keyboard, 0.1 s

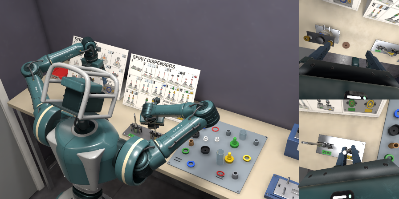R -60 1188 1283, 9 87 49, 99 0 -17, 16. L -361 1054 1522, 0 100 0, 85 0 -53, 110. Base. Camera 2175, -5 62 78, 100 7 0

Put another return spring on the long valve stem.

R> f10 x4
